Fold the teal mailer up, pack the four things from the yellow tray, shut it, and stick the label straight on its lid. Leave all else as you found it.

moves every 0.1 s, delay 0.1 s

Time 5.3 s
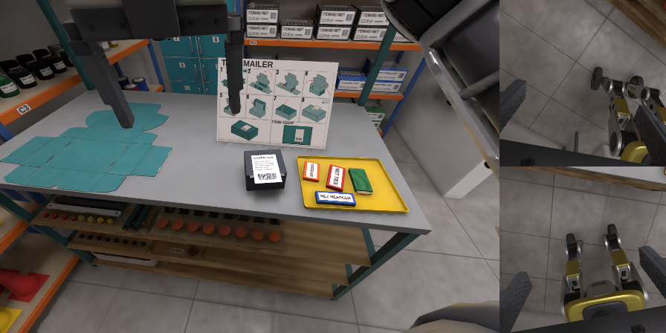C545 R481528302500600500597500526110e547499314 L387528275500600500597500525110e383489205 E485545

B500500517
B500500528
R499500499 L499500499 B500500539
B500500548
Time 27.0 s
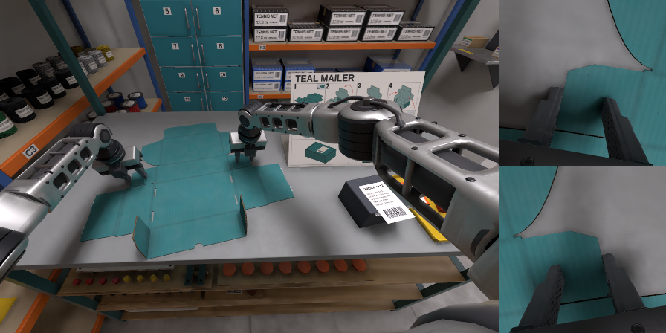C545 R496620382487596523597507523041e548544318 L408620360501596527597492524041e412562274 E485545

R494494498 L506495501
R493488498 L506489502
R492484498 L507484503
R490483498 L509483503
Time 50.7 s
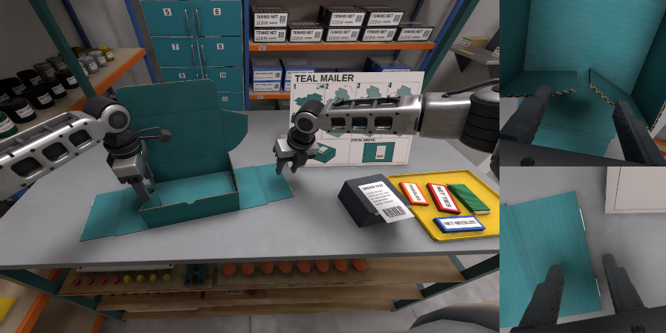C545 R529612359488598515597508523041e590534311 L432602336500600500525500403065e399548272 E485545

hold
hold
R499503501
R498510501
R497518500
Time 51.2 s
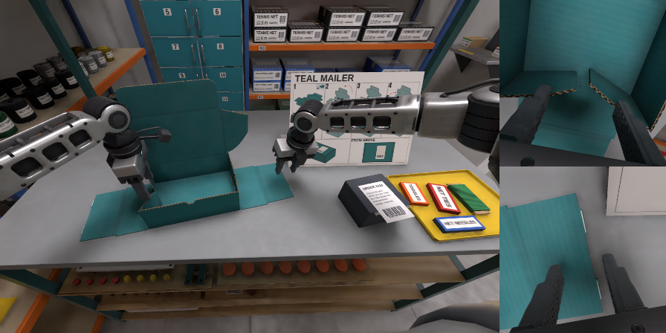C545 R528612360488598515597508523041e589534311 L432602336500600500525500403065e399548272 E485545

R496521500
R495520500
R494513500
R492505500
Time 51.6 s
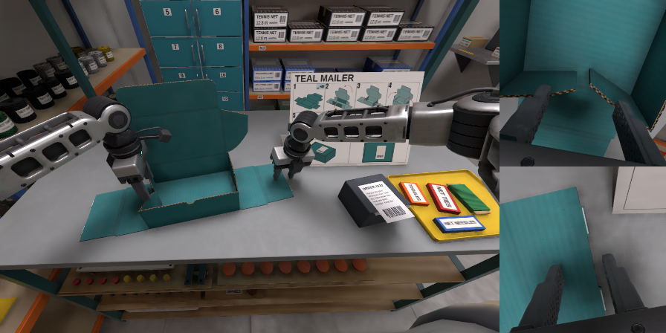C545 R527620359488598515597508524041e587538312 L432602336500600500525500403065e399548272 E485545

R489502499
R488502499
R492502500
R493500500
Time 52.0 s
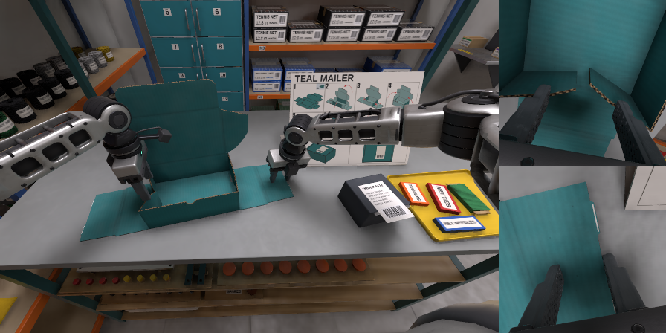C545 R524620359489598515597507523042e585539313 L432602336500600500525500403065e399548272 E485545

R493498500
R493494500
R492489500
R490485500
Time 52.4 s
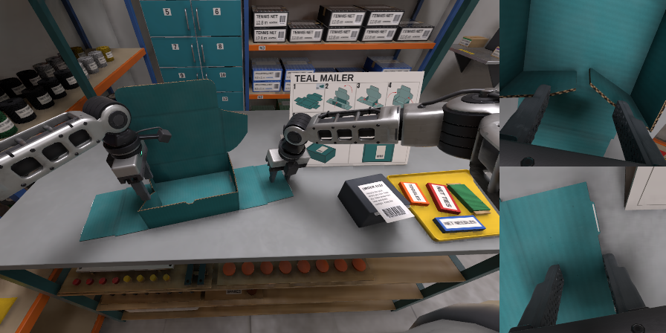C545 R524619359490598515597507523042e585538313 L432602335500600500525500403065e399548272 E485545

R489483499e499490502
R491485499499500503500
R503496502499500505500
R514510505498500507500
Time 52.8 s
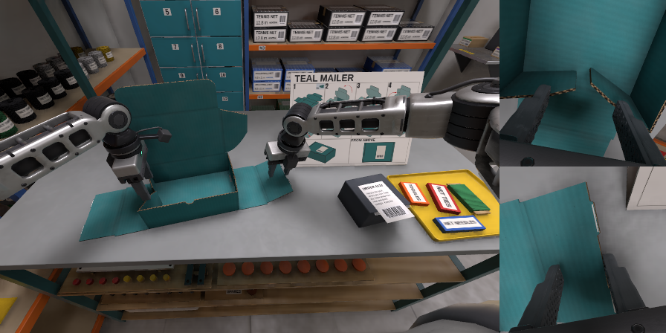C545 R523613358489598515597507523041e585535313 L432602336500600500525500403065e399548272 E485545

R515519505498500506500
R506521503498500505500
R497514501499500505500
R492505500499500505500
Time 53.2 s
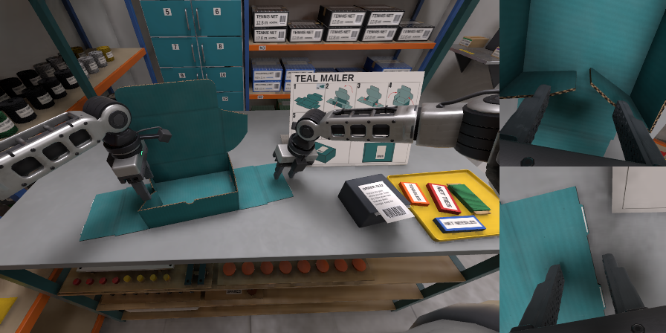C545 R527618359480597513596517523041e590538310 L432602336500600500525500403065e399548272 E485545

R490500499499500505500
R489500499498500504500
R492498500498500505500
R494495500498500508500
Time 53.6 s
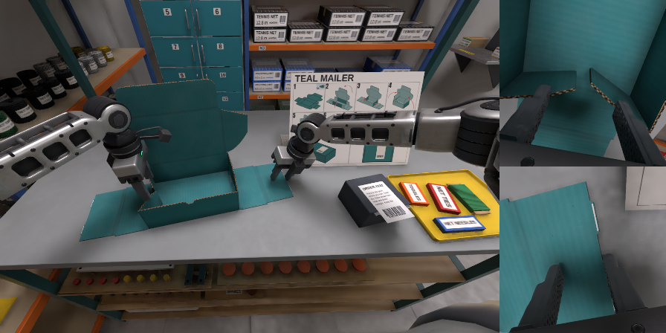C545 R525619359474596512595523522041e590540310 L432602336500600500525500403065e399548272 E485545

R493490500497500511500
R492485499497499513500
R495484500497500512500
R492485500497500511500
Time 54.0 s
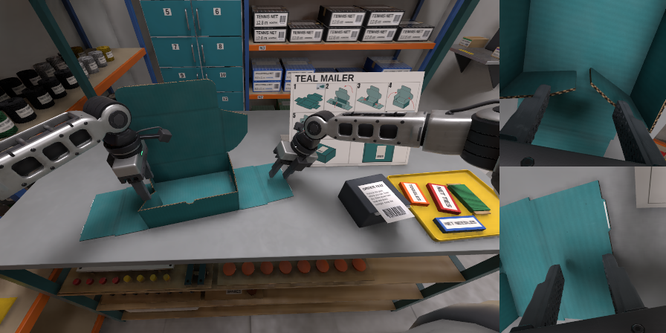C545 R523615358460591508590537522041e594541307 L433602336500600500525500403065e399548272 E485545

R488488499496499506500e499497501
R485493498496498500500e490494508
R482499498497497488500
R481503497497497476500
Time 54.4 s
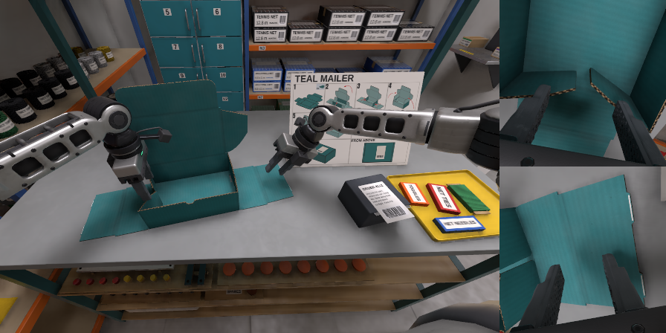C545 R518609357452588504586546521041e593540308 L432602336500600500525500403065e399548272 E485545

R482501498497498471500
R485499499498499472500
R492499500499499483500
R497500501500499494500
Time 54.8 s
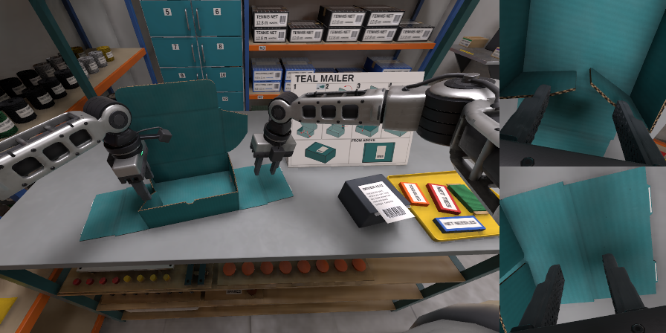C545 R511609355488599499597512523041e574534317 L432602336500600500525500403065e399548272 E485545

R500501502500500499500
hold
R502502502501500501500
R519508507505500502500
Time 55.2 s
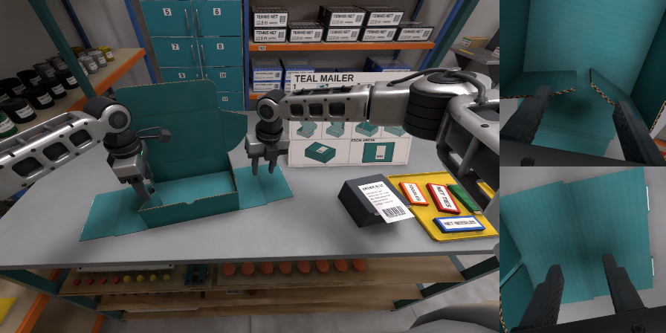C545 R510608355493600499597507523041e571533318 L432602336500600500525500403065e399548272 E485545

R537513512510501504500
R538517512511501504500e537501486
R529520509508501503500
R514522506504500501500
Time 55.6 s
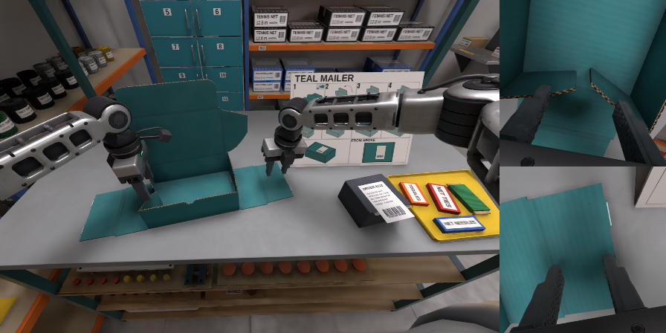C545 R522613359489599511597508523041e583534314 L432602336500600500525500403065e399548272 E485545

R504524502
R499516501500500500500
hold
hold
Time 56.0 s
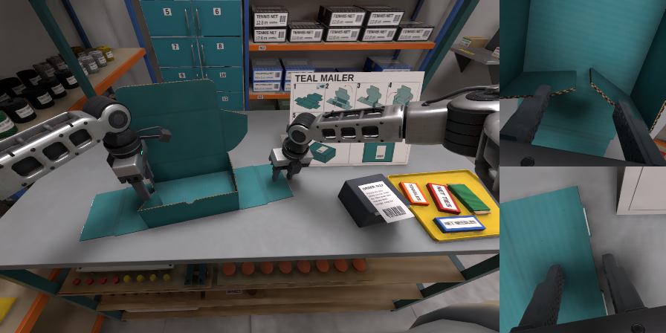C545 R526620360488598515597508523041e586537313 L432602336500600500525500403065e399548272 E485545

R496504501
R493504500
R491503499
R488503498
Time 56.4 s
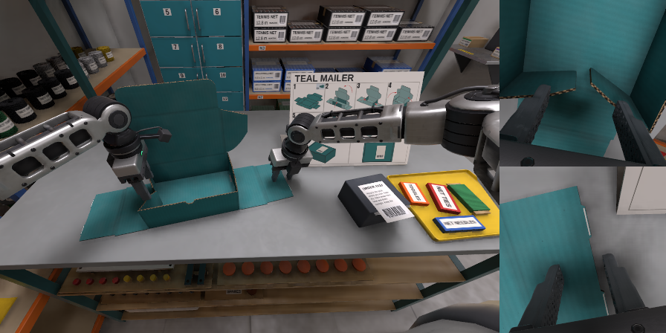C545 R526620360489598515597507523041e585537313 L432602336500600500525500403065e399548272 E485545

R488503498
R489502498
R490502499
hold
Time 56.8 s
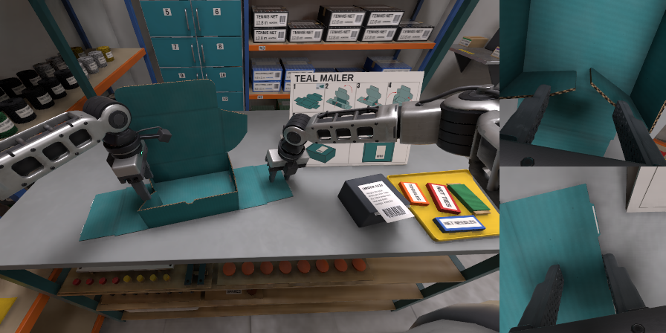C545 R524620359489598515597507523042e583537313 L432602336500600500525500403065e399548272 E485545

hold
R489501498
R488501498499499504500
R489499498498499507500
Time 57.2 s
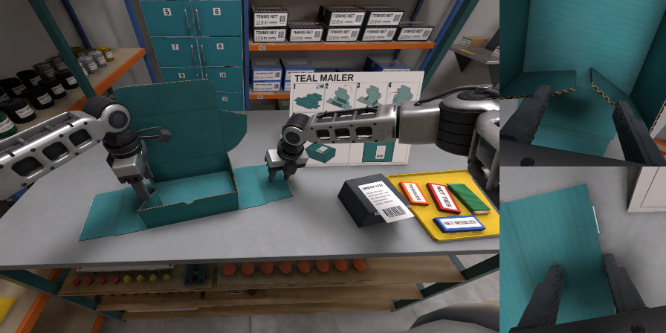C545 R523620359490598515597507523042e583537313 L432602336500600500525500403065e399548272 E485545

R490496499497499510500
R491493499496500513500
R491490499496500516500
R492489499496499518500
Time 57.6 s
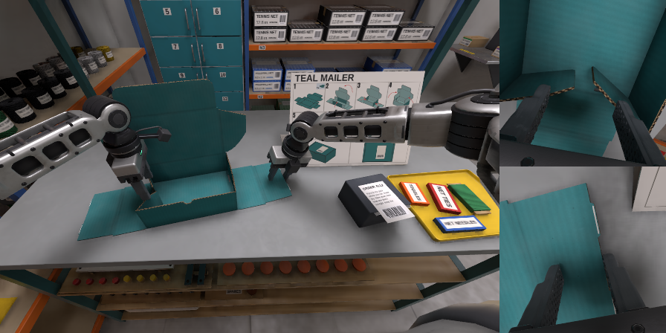C545 R523618359477597512595520522042e587538311 L432602336500600499525500403065e399548272 E485545

R492488498496499518500
R492487498496500517500
R491487498496499516500e510502493
R492487499496499513500
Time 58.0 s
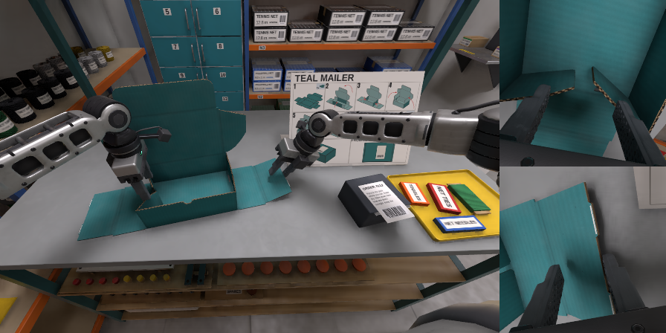C545 R522613358455589507588543521041e594540307 L432602336500600500525500403065e399548272 E485545

R493488501497500510500
R496493501498500506500
hold
R498500501
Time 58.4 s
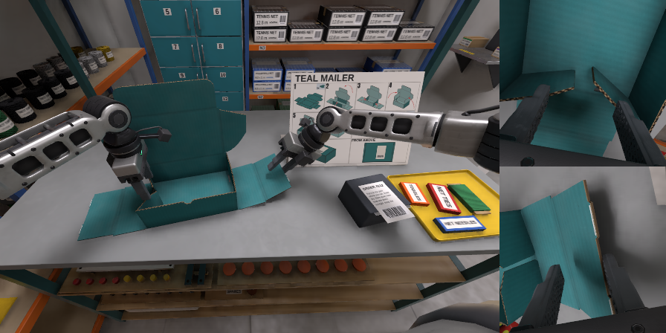C545 R520609358444583504582554520041e597541305 L432602336500600500525500403066e399548272 E485545

hold
R497501501
R490501500499499496500
R483501498499498489500
R479502498498497481500
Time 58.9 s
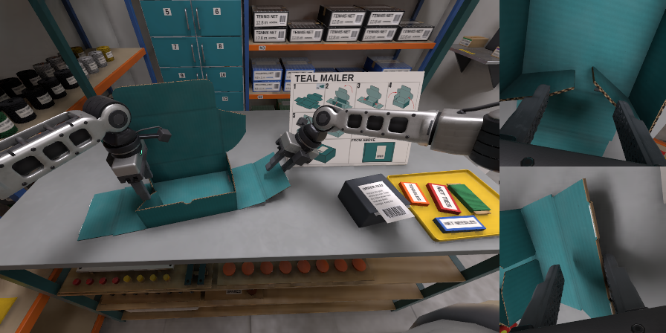C545 R518609358448585503584550520041e595540306 L432602336500600500526500403066e399548272 E485545

R479504497498497474500
R480502497498497471500
R482501498498498473500
R490499500499499483500
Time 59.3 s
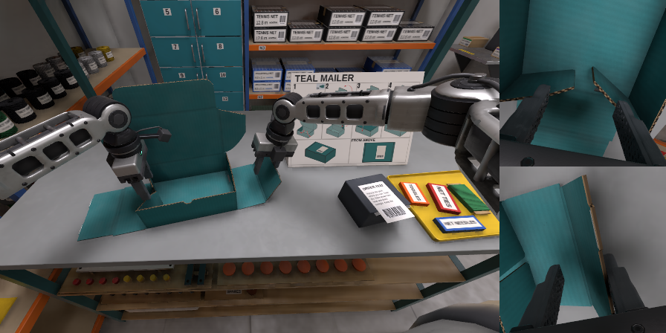C545 R510609356483598499596517523041e579535316 L432602336500600500526500403066e399548272 E485545

R496500501500500493500
hold
hold
R499501501500500500460
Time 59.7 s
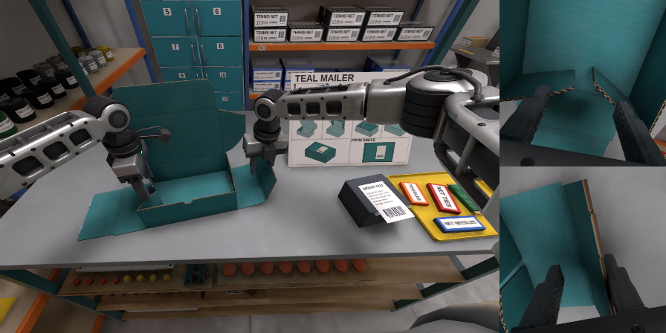C545 R509608356493600499597507523041e570533318 L432602336500600500526500403066e399548272 E485545

hold
hold
hold
R498500501500500498500
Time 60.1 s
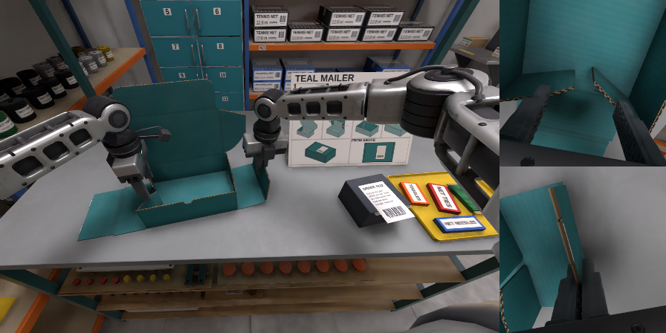C545 R509608356493600499597507523002e570533318 L432602336500600500526500403066e399548272 E485545

R492488500504500490500e482484504
R485474498509500482500
R480471498510499482500
R478475498509499486500
